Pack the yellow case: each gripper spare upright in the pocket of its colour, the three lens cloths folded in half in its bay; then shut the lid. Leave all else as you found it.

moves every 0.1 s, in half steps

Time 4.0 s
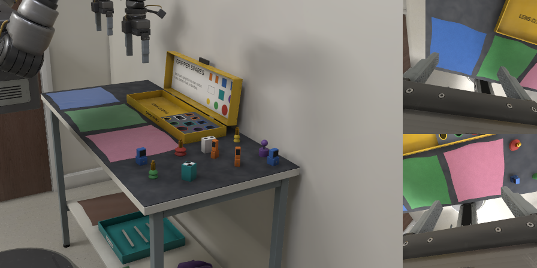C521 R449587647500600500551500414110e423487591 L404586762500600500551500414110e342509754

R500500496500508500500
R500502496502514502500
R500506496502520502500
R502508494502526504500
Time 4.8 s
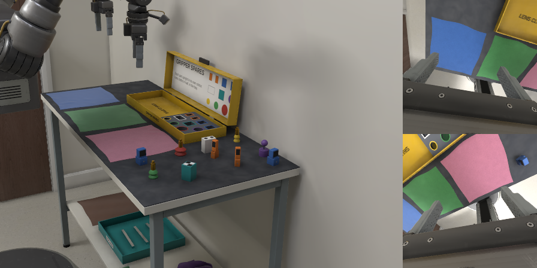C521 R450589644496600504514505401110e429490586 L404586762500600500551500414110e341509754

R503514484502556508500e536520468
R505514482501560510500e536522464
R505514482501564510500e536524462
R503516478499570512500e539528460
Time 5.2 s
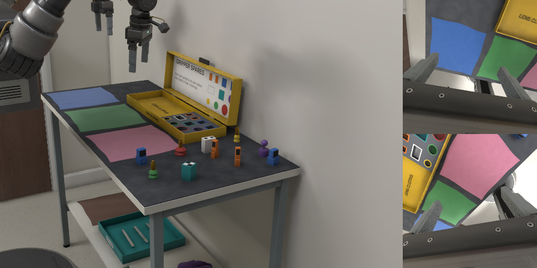C521 R451592641491599508471505404110e436494579 L404586762500600500551500414110e341509754

R503518476499574512500e539532458
R505520476497578514500e539534454
R506520474497582516500e537538454
R506522472495584516500e537540450
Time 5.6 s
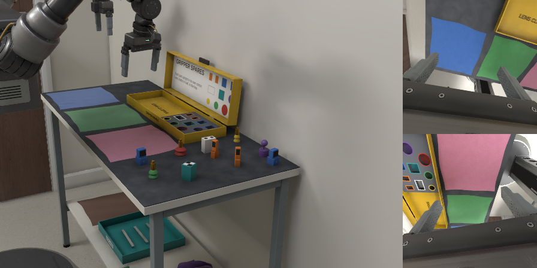C521 R452596636487598512424498435110e444501570 L404586762500600500551500414110e341509754

R506522470495586518500e535542450
R506522468493588518500e533544448
R506524466491590519500e529548448
R506526466491590521500e527550448
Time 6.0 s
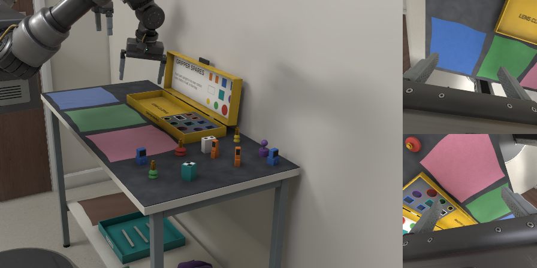C521 R453601629482597517402484492110e451510559 L404586762500600500551500414110e341509754

R506526464489592521500e523550445
R506526462489592521500e519550445
R504526462487592521500e517552445
R504526460487590521500e515554447
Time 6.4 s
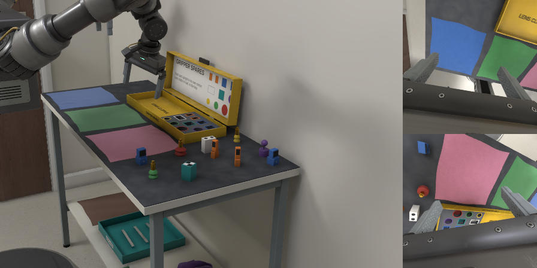C521 R454606621480596521421471554110e455520548 L404586762500600500551500414110e341509754

R504526460487588521500e509550446
R502526460487588523500e505550448
R502526460485586523500e503550448
R502526460485582521500e501550452
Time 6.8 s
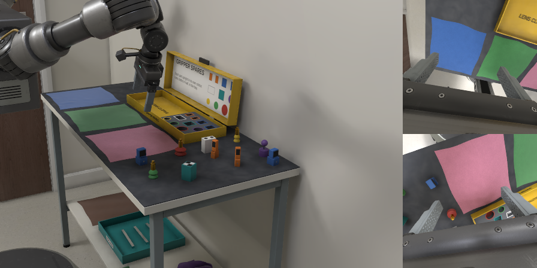C521 R455611614479595525465469588110e457531537 L404586762500600500551500414110e341509754

R500526460485578521500e497546456
R500524462487576521500e495546458
R500522462487572519500e493542457
R498522464487568517500e490538461
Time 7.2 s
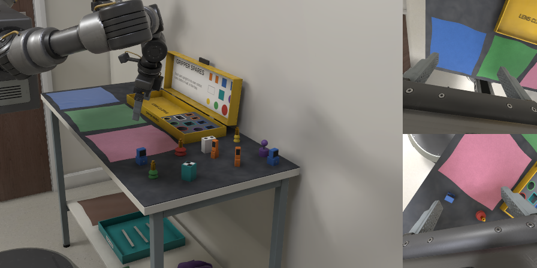C521 R455617605479594527525478594110e456540527 L404586762500600500551500414110e341509754

R498522466487562517500e490534465
R498518468489558515500e488532471
R498516472489552515500e490528471
R498516474489546513500
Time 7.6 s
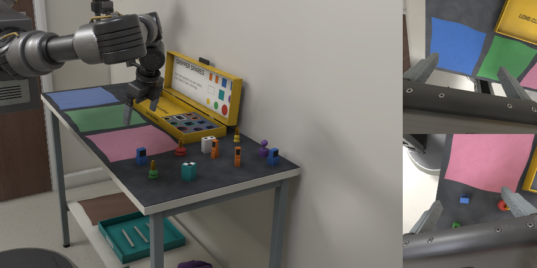C521 R455621599479594528562490578110e453547521 L404586762500600500551500414110e341509754

R497514476491540511500
R497512480493536510500
R497508484494530508500
R499506488496522506500
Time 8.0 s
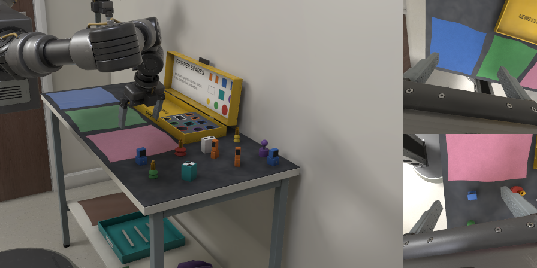C521 R454623595480594528578498563110e451551517 L404586762500600500551500414110e341509754

R499504490496514504500
R498504494498508502500
hold
hold
hold
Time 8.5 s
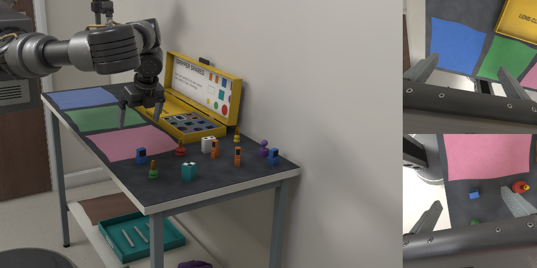C521 R454623594480594528582500557110e451552516 L404586762500600500551500414110e341509754

R502512500500500500463
R502526500500500500460
R504550500500500500460
R506568500500500500460
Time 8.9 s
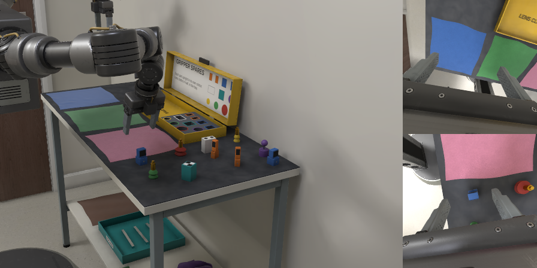C521 R455631594480594528582500557072e452554516 L404586762500600500551500414110e341509754

R506576500500500500471
R504572500
R502560500
R500546500
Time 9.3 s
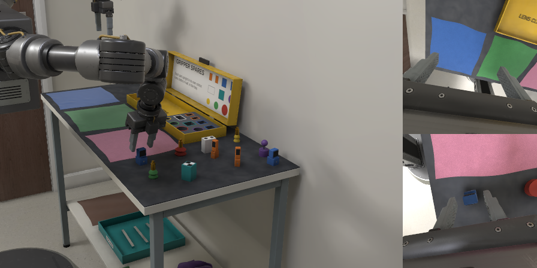C521 R455644594480594528582500557050e454559518 L404586762500600500551500414110e341509754

R500532500
R500520500
hold
R500502500
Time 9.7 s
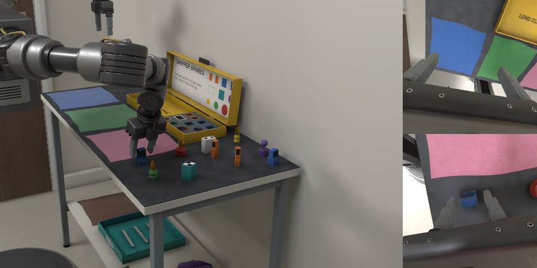C521 R455648594480594528582500557050e455561519 L404586762500600500551500414110e341509754

hold
hold
R500500500500500500495
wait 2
R498498500500500500495
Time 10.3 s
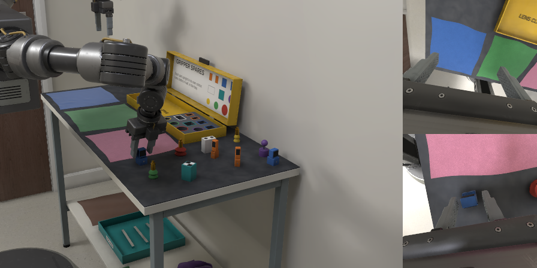C521 R455648594480594528582500557045e455561519 L404586762500600500551500414110e341509754

hold
R500500500500500500495
hold
R500500500500500500495
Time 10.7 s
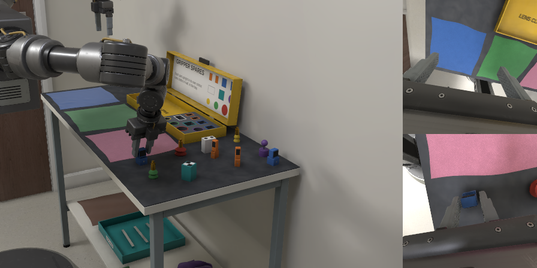C521 R455648594480594528582500557035e455561519 L404586762500600500551500414110e342509754

hold
R500500500500500500495
R500500500
R500500500500500500495
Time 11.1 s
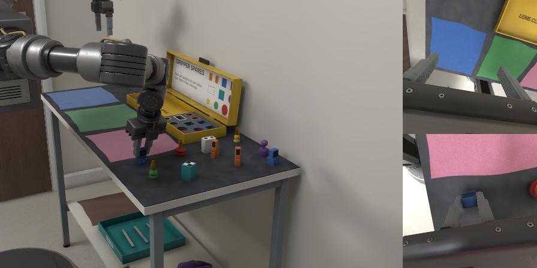C521 R455648594480594528582500557026e455561519 L404586762500600500551500414110e342509754

hold
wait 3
R500490500
R500478500
R500462500
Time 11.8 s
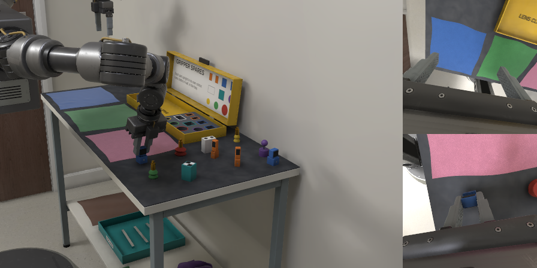C521 R455646594480594528582500557025e455561518 L404586762500600500551500414110e341509754

R498448502
R502440504500502500500
R505444510500506500500
R515458523500514500500e505476514
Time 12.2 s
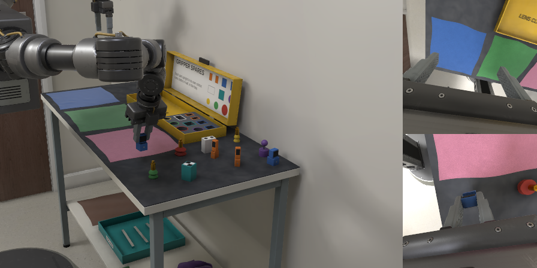C521 R456636595481594528583500556025e453557517 L404586762500600500551500414110e342509754

R522474537500522500500e514476527
R529488548500530500500e520480535
R533496556500534500500
R534498558500536500500
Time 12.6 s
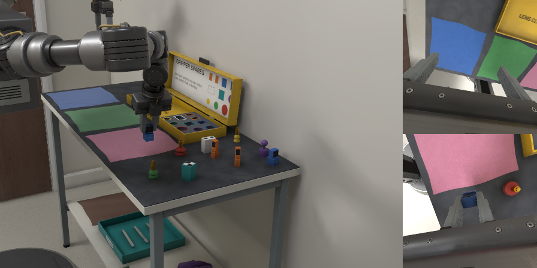C521 R461632604487594531592500539025e457553524 L404586762500600500551500414110e342509754

R535498556500536500500
R535500556502536500500
R535500556502534498500
R535498556500534498500
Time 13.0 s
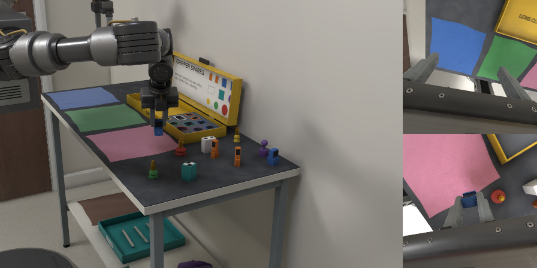C521 R469632616495594534599500515025e462551533 L404586762500600500551500414110e342509754

R535498554500536500500e521486555
R535498556500536500500
R535498556500536500500
R535498554500536500500
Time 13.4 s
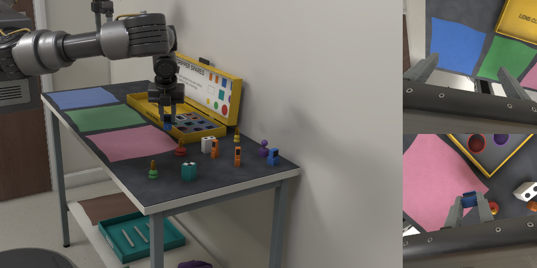C521 R475631626502594534600500493025e466549545 L404586762500600500551500414110e341509753

R537500554500536498500
R535500554500534498500
R535498554500534498500
R533498554502536500500e510492565
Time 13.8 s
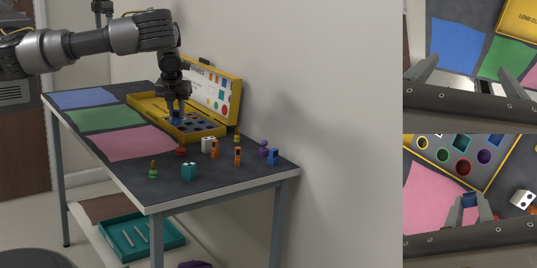C521 R483631638512594532594500465025e470548558 L404586762500600500551500414110e341509753

R533498554502536500500e508492569
R535498554500536500500e506494570
R535498554500534498500e504498572
R535498552500534498500e502500572
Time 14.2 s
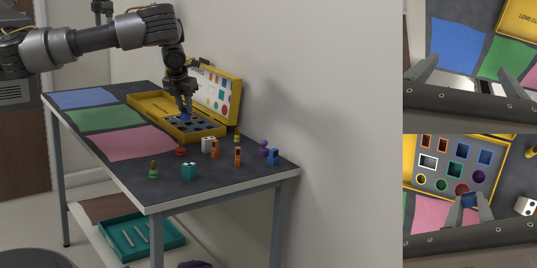C521 R489631648518594529584500445025e471547572 L404586762500600500551500414110e341509754

R533500552500536500500e498498572
R533500552500536500500e495502576
R533500552500536500500e493506576
R533498552500534498500e491508576
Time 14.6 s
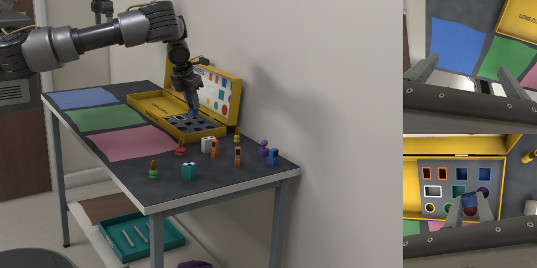C521 R497631660525594522565500424025e470547587 L404586762500600500551500414110e341509753

R531502550500532498500e487508575
R527510544500526498500
R522520533500520500500
R515528521
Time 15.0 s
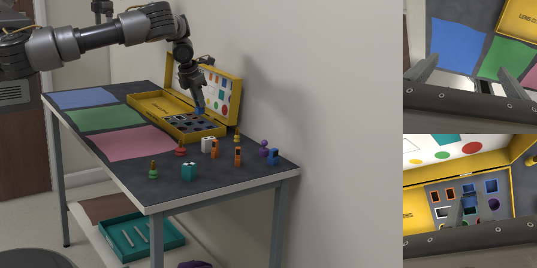C521 R503633669530594517549500413025e468550601 L404586762500600500551500414110e341509753

R511534515
R507528508
R504518504
hold
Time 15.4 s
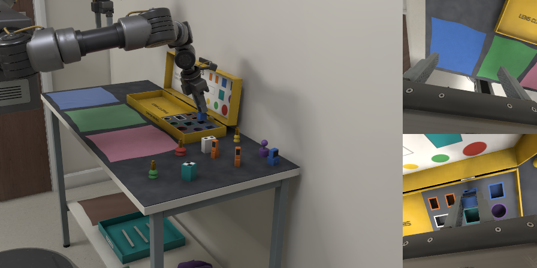C521 R504638671530594516548500412025e468554604 L404586762500600500551500414110e341509753

R500502500
hold
R500500500500502500500
hold
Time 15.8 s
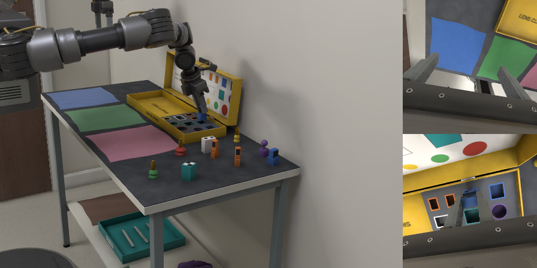C521 R504639671530594516548500412025e468555604 L404586762500600500551500414110e341509753

hold
R500504500
R500508500
R500514500
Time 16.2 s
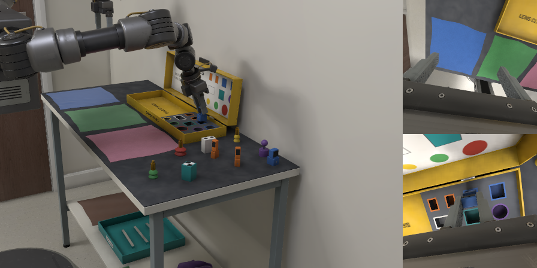C521 R504640671530594516548500412025e468555605 L404586762500600500551500414110e341509753

R502516500
R500518498
R500516498
R500516500
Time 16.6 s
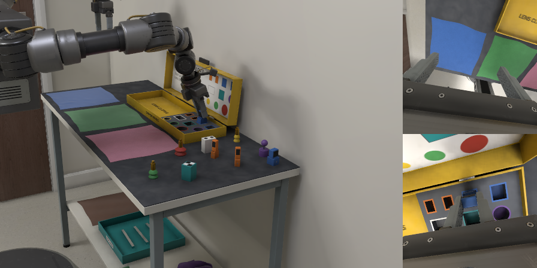C521 R505644671530594516548500412025e468558605 L404586762500600500551500414110e341509753

R500516500
R498512500
R500508500
hold
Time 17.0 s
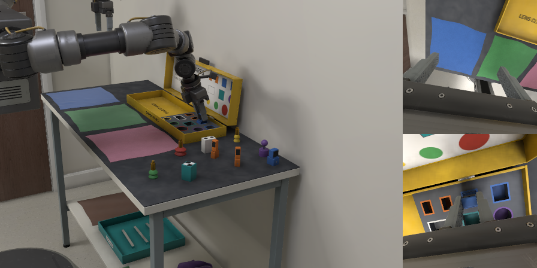C521 R505646671530594516548500412025e468560605 L404586762500600500551500414110e341509753

hold
hold
R500498500500500498515
hold
hold
